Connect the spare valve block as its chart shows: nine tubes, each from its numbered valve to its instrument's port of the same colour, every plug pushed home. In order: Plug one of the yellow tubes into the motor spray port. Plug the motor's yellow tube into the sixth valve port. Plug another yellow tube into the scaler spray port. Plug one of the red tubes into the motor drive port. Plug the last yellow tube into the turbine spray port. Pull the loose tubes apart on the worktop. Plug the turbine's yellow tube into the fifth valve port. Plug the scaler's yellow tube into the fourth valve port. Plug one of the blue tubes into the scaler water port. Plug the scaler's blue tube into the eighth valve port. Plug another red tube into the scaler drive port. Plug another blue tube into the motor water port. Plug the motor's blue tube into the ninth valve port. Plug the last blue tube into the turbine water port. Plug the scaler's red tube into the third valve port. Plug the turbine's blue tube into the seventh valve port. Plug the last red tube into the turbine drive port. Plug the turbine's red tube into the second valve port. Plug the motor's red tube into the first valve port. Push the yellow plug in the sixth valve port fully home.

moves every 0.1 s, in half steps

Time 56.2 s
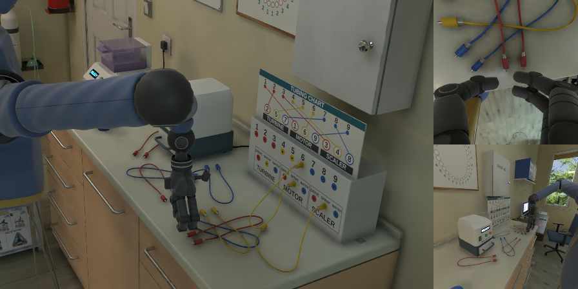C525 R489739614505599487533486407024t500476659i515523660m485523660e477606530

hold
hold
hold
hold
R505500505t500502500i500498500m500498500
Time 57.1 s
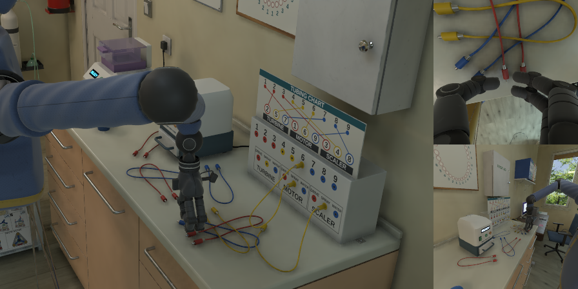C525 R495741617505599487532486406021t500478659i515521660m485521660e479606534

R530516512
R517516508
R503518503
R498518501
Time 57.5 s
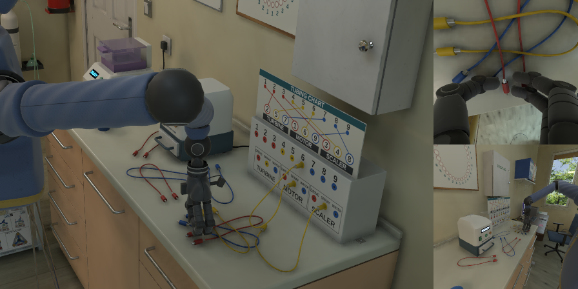C525 R500746618504599487532486406021t500478658i515521660m485521660e482608537

R498512501e504530491
R499506502e502534485
Re500530485
Rt500499501
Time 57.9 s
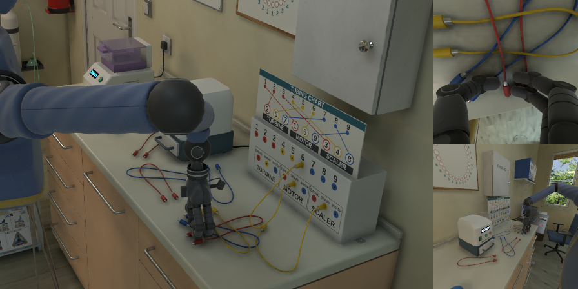C525 R500748618505599487532486406020t500478658i515521660m485521660e483613535

hold
Rt500498502
Rt500503501i500495500m500495500
Rt500504501
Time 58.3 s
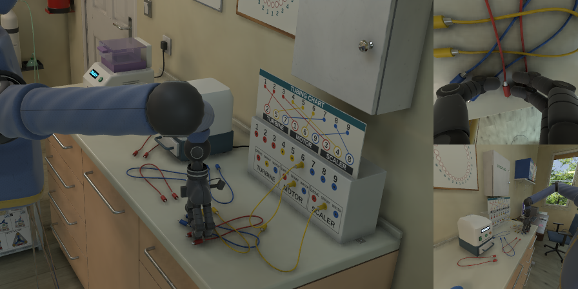C525 R500748618505599487532487406017t500480658i515519660m485519660e483614535

Ri500495500m500495500
Rt500503501i500495500m500495500
Rt500503501i500495500m500495500
Ri500495500m500495500
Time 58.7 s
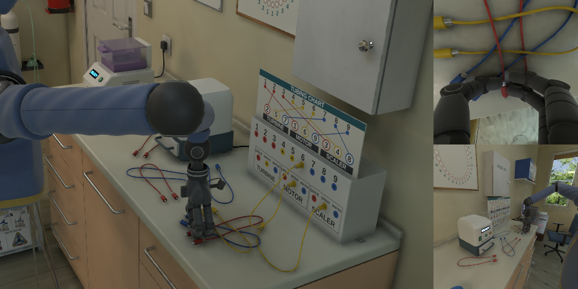C525 R500748618505599487532487406007t500484658i515513660m485513660e483613535

Rt500503500i500495500m500495500
Rt500504500i500495500m500495500
Rt500499500i500495500m500500499
Ri500495500m500501499
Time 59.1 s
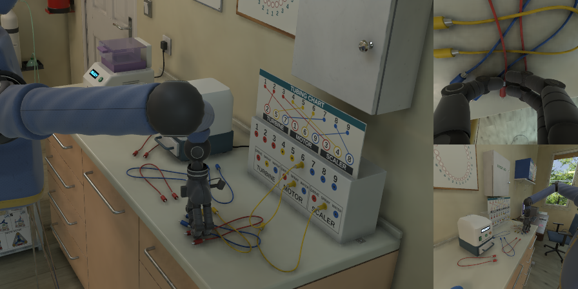C525 R500748618505599487532486406003t500484658i515508660m485511660e483613535

Ri500495500
Rt500503499i500499499m500497499
R496500501t500508497i500496497m500493497
Rt500513494i500492494m500489495
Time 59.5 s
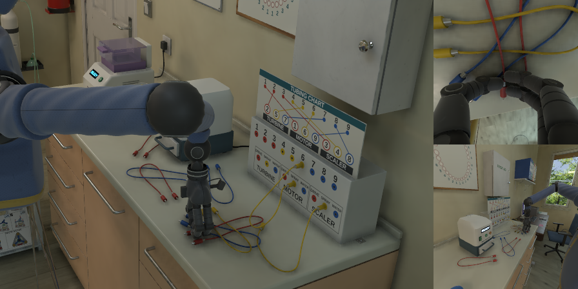C525 R500748618505599487532486406000t500485658i515505659m485511660e483614535

Rt500514492i500490494m500488494
Rt500514492m500487494
Rt500514492
Ri500492495
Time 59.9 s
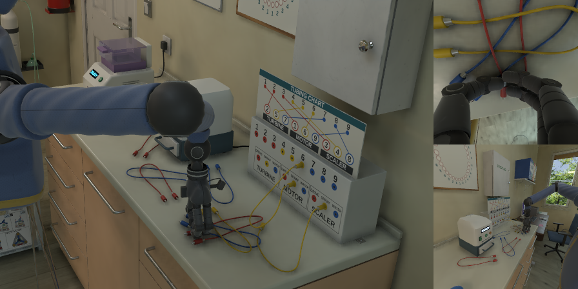C525 R500748618505599487532486406000t500486658i515503658m485511660e483614535

Rt500514491m500486493
hold
R498498499
R498494499
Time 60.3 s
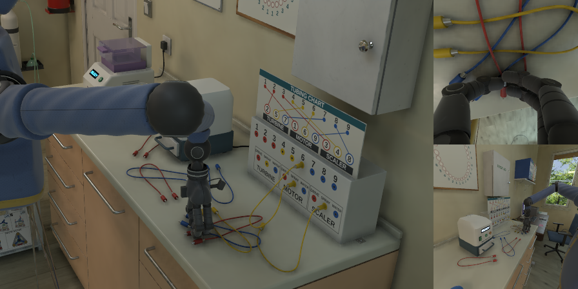C525 R500748618505599487532486406000t500486658i515502658m485511660e483614534

R496482501
R497464503
R497446503498502501500
R499430502498504501500
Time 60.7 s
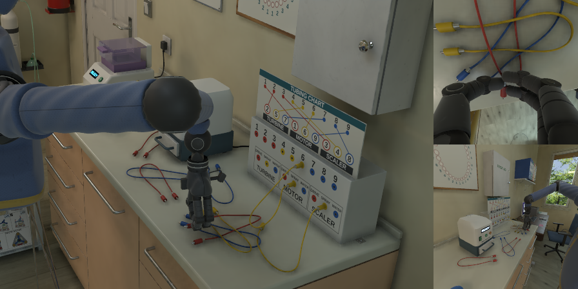C525 R500739618505599487531486406000t500486658i515502658m485511660e481610533

R507422509500512500500
R514420515500526500500e486462502
R525424524501544502500e496462516
R537432536501562504500e505468526
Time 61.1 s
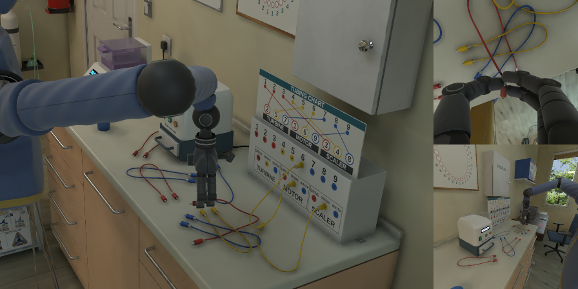C525 R504722622501599488507488401000t500486658i515502658m485511660e478602534

R545440542502574501500e502452539
R548442545502584501500e502456539
R548442545504588499500e506478529
R550446544504588499500e510494522
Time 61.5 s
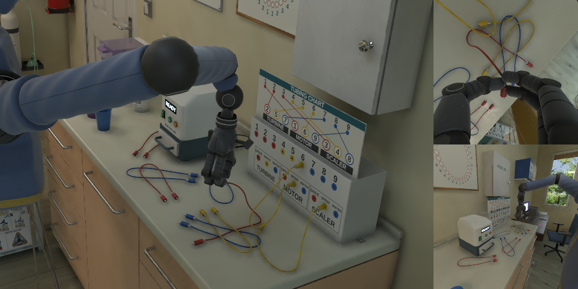C525 R515710632494599492446490416000t500486658i515502658m485511660e479594542

R550448544504588499500e508490523
R550450546503588497500e502472531
R548454545503586495500e503478526
R548456547503588495500e510496522
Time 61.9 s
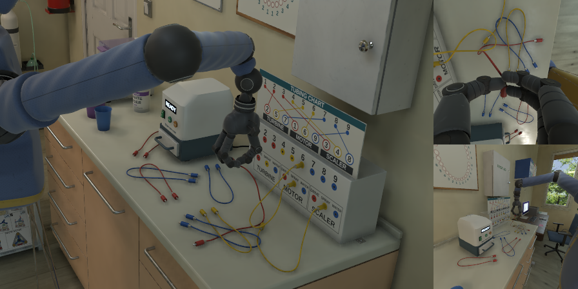C525 R526700642493600500405493468000t500486658i515502658m485511660e480589549

R548468545503588495500e516510520
R548480545502588493500e519516524
R546496546500586494500e524522527
R543514544500582494500e529528531
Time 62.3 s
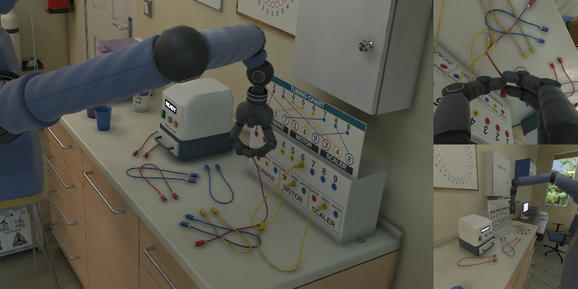C525 R537698652497600504406496533000t500486658i515502658m485511660e484591555

R541534543500578494500e532534533
R535556536498570494500
R531570531499558496500
R526576526501548496500
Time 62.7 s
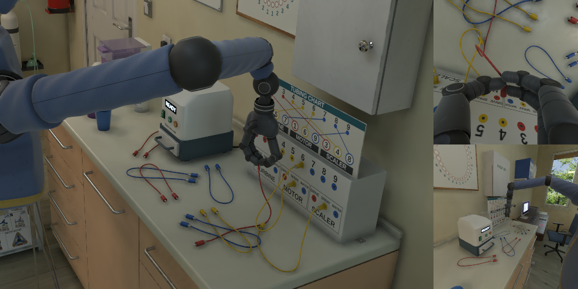C525 R546711660502600503433499574000t500486658i515502658m485511660e491599563

R522574521501536496500e528548526
R522562519499524496500e524538527
R522546519499514498500e520532526
R521532517501506498500e517526522
